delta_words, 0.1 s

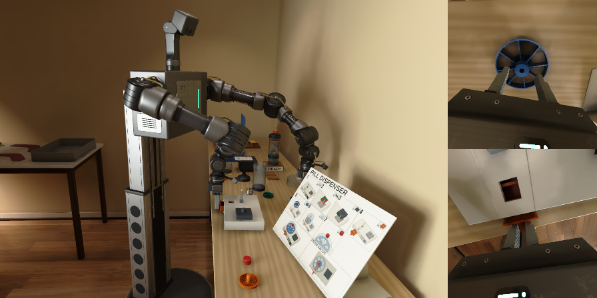R -17 604 1213, 0 100 -1, 2 -1 -100, 13. L 410 562 1291, 0 100 0, -19 0 -98, 54. Base. Camera 630, 1 26 96, 100 -2 0

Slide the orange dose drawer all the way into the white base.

R right 13 tipaway 0 close 5 L right 0 B500500500
